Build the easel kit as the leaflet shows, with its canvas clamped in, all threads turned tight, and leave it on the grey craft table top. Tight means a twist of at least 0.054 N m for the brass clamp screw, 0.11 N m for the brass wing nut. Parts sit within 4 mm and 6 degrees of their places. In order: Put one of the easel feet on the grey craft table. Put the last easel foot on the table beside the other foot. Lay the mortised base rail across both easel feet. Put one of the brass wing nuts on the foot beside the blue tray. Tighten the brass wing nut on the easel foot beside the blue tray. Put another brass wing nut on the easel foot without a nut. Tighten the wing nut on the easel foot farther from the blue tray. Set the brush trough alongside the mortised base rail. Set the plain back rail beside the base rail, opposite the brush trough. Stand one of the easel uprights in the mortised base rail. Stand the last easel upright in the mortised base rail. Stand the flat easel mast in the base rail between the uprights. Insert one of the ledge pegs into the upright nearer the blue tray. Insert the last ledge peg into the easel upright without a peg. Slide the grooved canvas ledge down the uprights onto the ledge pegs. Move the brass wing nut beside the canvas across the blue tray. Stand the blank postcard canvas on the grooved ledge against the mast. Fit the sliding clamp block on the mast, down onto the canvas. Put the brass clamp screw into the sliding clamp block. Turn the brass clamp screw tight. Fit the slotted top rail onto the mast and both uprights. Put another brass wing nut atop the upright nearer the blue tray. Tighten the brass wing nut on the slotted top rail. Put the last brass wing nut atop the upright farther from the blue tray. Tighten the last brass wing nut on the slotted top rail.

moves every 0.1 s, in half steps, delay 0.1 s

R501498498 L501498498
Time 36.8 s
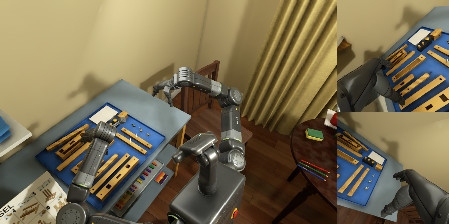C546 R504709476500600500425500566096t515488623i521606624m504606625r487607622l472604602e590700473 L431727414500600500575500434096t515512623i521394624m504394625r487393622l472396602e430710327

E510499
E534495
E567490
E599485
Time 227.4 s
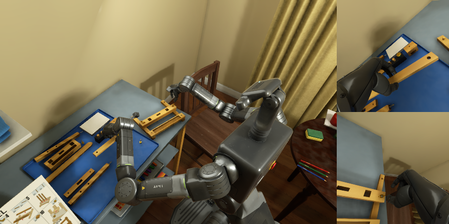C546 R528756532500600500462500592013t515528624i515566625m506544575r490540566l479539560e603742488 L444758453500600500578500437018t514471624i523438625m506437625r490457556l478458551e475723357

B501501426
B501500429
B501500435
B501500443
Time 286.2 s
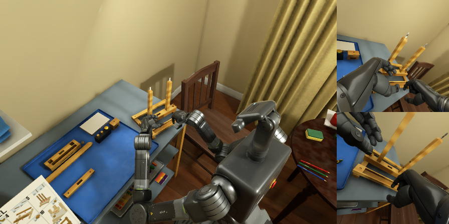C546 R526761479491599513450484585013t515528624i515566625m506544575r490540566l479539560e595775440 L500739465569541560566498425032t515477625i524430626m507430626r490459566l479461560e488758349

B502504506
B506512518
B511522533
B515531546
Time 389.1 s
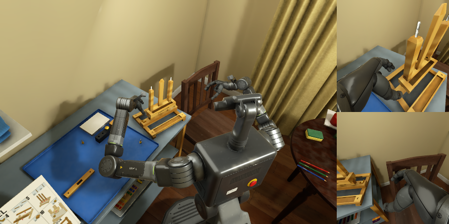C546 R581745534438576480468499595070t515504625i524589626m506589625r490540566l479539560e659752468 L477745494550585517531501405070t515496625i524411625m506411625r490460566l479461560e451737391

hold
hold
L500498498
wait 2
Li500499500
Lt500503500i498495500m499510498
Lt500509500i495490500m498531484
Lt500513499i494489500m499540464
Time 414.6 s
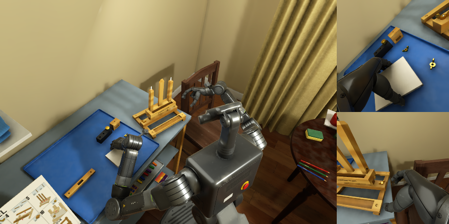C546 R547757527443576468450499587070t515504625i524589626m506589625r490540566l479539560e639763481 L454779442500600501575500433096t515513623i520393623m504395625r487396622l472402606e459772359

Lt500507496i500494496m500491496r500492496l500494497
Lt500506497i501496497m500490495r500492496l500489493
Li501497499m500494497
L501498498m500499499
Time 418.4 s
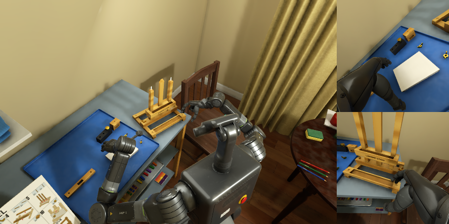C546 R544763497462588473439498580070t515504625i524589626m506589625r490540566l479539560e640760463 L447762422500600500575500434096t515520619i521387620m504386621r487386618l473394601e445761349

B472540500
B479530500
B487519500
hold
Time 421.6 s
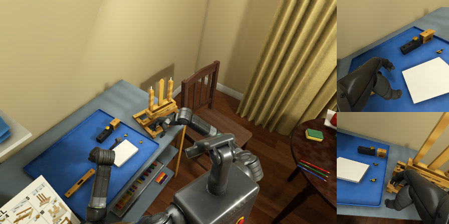C546 R498765466473594479435498576045t515515625i524576626m506574625r490540566l479539560e596763449 L432769423515597521582500442065t515492624i524413625m506410625r490460566l478461560e440765332

R391510476506490492500t500505500i500494500m500496500 Lt500496500i500505500m500505500
R396510489505492493500t500505500i500494500m500496500 Lt500496500i500505500m500505500
R400510500504494495500t500505500i500494500m500496500 Lt500496500i500505500m500505500
R420508505503496497500t500505500i500494500m500496500 Lt500496500i500505500m500505500
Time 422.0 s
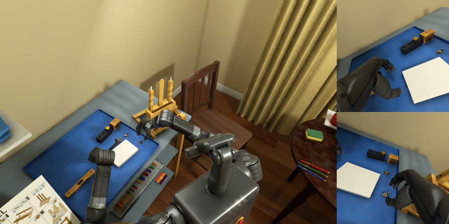C546 R476768462480596481431500572032t515521625i524568626m506568625r490540566l479539560e575759448 L431769423515597521582500442054t515487624i524419625m506417625r490460566l478461560e440765332

R446504505t500505500i500494500m500496500 Lt500496500i500505500m500505500
R476500505t500505500i500494500m500495500 Lt500496500i500505500m500505500
R494498504500500500500t500506500i500494500 Lt500496500i500505500m500505500
Rt500506499i500494499m500495500 Lt500496500i500505500m500505500
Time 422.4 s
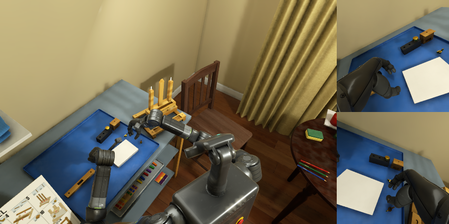C546 R466769463482597482430500571020t515527625i524561626m506563625r490540566l479539560e564755446 L431769423515597521582500442043t515482624i523426625m506423625r490460566l478461560e440765331

Rt500506499i500493499m500495500 Lt500496500i500505500m500505500
Rt500505500i500494500m500495500 Lt500496500i500505500m500505500
R503498499m500495500 Lt500496500i500505500m500505500
Rt500503500i499496500m500495500 Lt500496500i500505500m500505500
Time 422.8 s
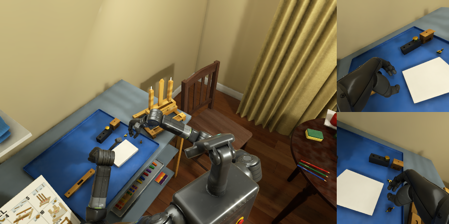C546 R466769463482597482430500571007t515534624i524553626m506557625r490540566l479539560e563755446 L431769423515597521582500442032t515478624i524432625m506430625r490460566l478461560e440765331

R504498502t500505500m500495500 Lt500496500i500505500m500505500
Rm500496500 Lt500496500i500505500m500505500
R504498502t499505500 Lt500496500i500505500m500505500
Rt499505500 Lt500495500i500505500m500505500
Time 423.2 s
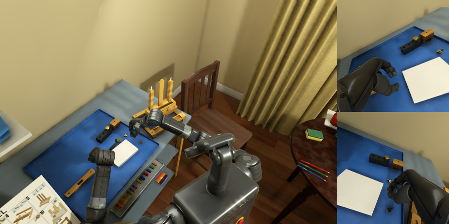C546 R466769464482597482430500571000t516538624i523550625m506551625r490540566l479539560e564755446 L431769423515597521582500442021t515473624i524438625m506436625r490460566l478461560e440765331

Rt500503499i500499499m500499499 Lt500495500i500505500m500505500
Rt501512496i499494498m499494497r500500499l500501498 Lt500495500i500505500m500505500
R503498499t502517493i498492497m499491496r500500497l501500497 Lt500495500i500505500m500505500
Rt501508497i499496498m500496498l501500497 Lt500495500i500505500m500505500
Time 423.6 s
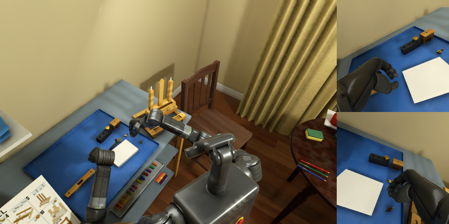C546 R466769464482597482430500571000t515542624i524550625m506549625r490540565l479539559e564755446 L431769423515597521582500442009t515467624i524444626m506442625r490460566l478461560e440765331

Rt500502499i499499499m500499499r500500497l501500497 Lt500495500i500505500m500505500
Rr500500497 Lt500495500m500505500
Rm500499500l500501498 Lt500495500
Rr500501498 Lt500495500
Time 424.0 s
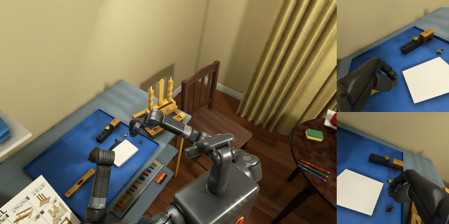C546 R466769464482597482430500571000t515541624i523550625m506550624r490540561l479539555e564755446 L431769423515597521582500442000t515461625i524449626m506448625r490460566l478461560e440765331

Lt500493497i499504498m500504498r500500499l501500499
Lt501485494i498507497m499507496r500500497l501499498
Rr499500500 Lt501488495i498506497m499506497l501499497
Lt500495498i499502499m500502499r500500497
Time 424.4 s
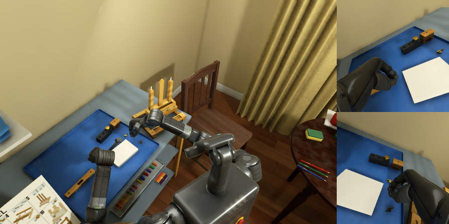C546 R466769464482597482430500571000t515541624i523550625m506550625r490541560l479540554e564755446 L431769423515597521582500442000t515457624i524451625m506450625r490460564l479461558e440765331

Lt500498500m500501500r500500497l500500498
Lr500500497l500500498
Lt501497499i500502499l500500498
Lr500499498l500499499
L504496502r500499499
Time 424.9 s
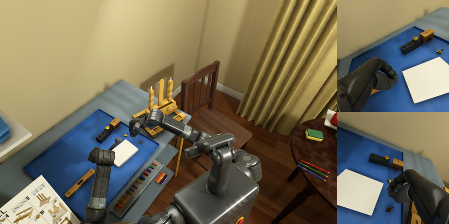C546 R466769464482597482430500571000t515541624i523550625m506550625r490541560l479540554e564755446 L431769423515597521582500442000t515459624i524450625m506450625r490460561l479460555e440765331

Lr500499500
hold
hold
R500520496 L504520502
R497540492 L505540504
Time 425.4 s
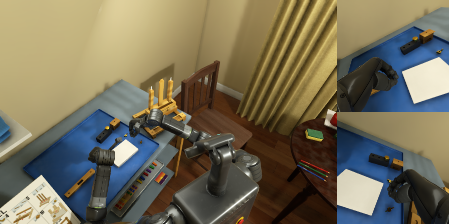C546 R466769464482597482430500571000t515541624i523550625m506550625r490541560l479540554e564755446 L432769423515597521582500442000t515459624i524450625m506450625r490459560l478459555e440765332

R497550492 L507548505
R497536497 L507534505
R498522495 L508522506
R497510492 L508510506
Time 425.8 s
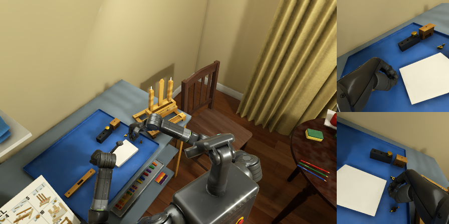C546 R465777462482597482430501571000t515541624i523550625m506550625r490541560l479540554e564759444 L432777424515597521582500442000t515459624i524450625m506450625r490459560l478459555e442768330

R496504490 L510502508
R496504490 L511502509
R497502492
Lt500496499
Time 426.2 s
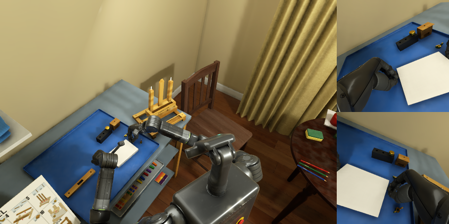C546 R464778461482597482430500571000t515541624i523550625m506549624r490541560l479540554e564760443 L434778425515597521582500442000t515459624i524450625m506451625r490459560l478459555e443769331

L504500502
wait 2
R502496496 L504494502
R502488494 L506486500
R505472493499500502500 L507472499
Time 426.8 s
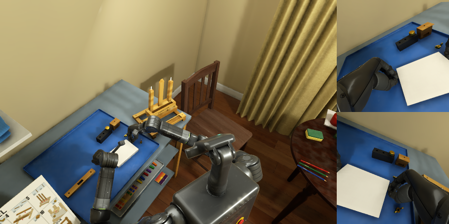C546 R464778461482597482430500571000t515541624i523550625m506549625r490541560l479540554e563760443 L434778426515597521582500442000t515459624i524450625m506450625r490459560l478459555e443769331

R506458492 L511458494
R512450488500498504500 L515448491504502500500
R515446485500498506500e508486512 L518446488506502500500
R518440484498498510500e514488514 L521438487511502500500
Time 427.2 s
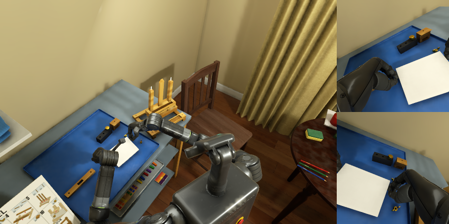C546 R465771459481596482430499571000t515541624i523550625m506549625r490541560l479540554e563758444 L435771424515596522581501442000t515459624i524450625m506450625r490459560l478459555e442767333

R520430482498498516500 L522428483517502501500
R524418480496494524500 L524418480526506500500
R527410477495492533500 L528414475532508501500
R529410471494488541500 L528412470541510500500e496502457
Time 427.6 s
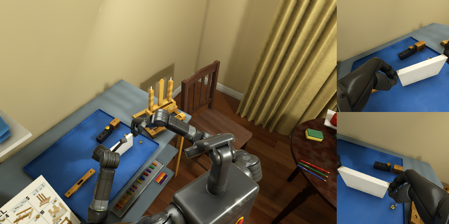C546 R469757456469593480429491570000t515541624i523549625m506549625r490541560l479540554e567757447 L439757421515593534580509441000t515459624i524451625m506450625r490459560l478459555e441765331

R530414469493486547500 L528412469548514500500
R528418469492482551500 L527418468549518501500
R526424470493482549500t501503499 L526424470549518501500
R521440476493486536500 L522440479536514502500
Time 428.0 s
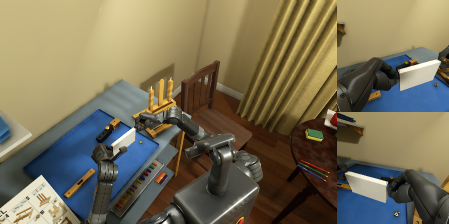C546 R473740451444578472428471564000t515540624i523549624m506549625r490541560l479540554e576762447 L443740415519578559574528439000t515459624i523452624m506450625r490459560l478459555e441767321

R514458482497490523500i501500500 L519458486523510501500
R506476490 L513478495511506500500
R501490492 L509490499t501496498
R499496493499498502500 Li500499500
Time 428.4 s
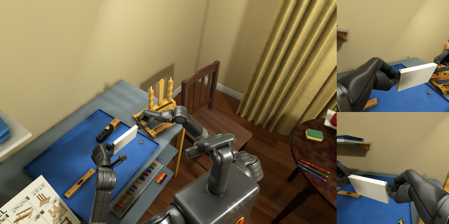C546 R476733449436569468430463561000t515540624i523548624m506549625r490541560l479540554e579765445 L445733413522569569571537440000t515459624i523452624m506450625r490459560l478459555e443770315

Lt500496499i500499501
Lt500496499
R501496492 Li501499501
Rt500503499
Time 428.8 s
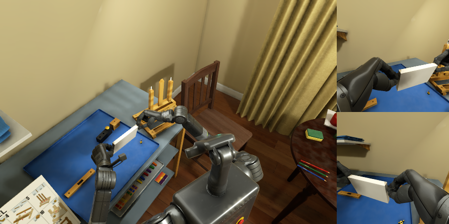C546 R475733449435569467430463561000t515540624i523548624m506549625r490541560l479540554e579765445 L445732413522569569571537440000t514460624i523452625m506450625r490459560l478459555e443770315

Ri501502501
B500498499
Lt501496498 B501497498
B501495497
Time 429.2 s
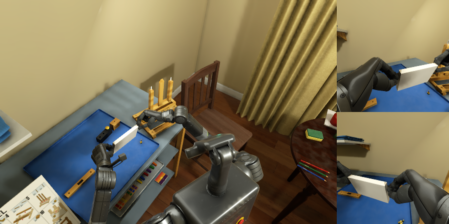C546 R476733449435569468430463561000t515540624i523548624m506549625r490541560l479540554e579765445 L445733413522569569571537440000t514460624i523453624m506450625r490459560l478459555e443770316

B501494496
L507498503t500496499i501498500 B501492496
B501491495
Lt500496499i501497501 B501490494
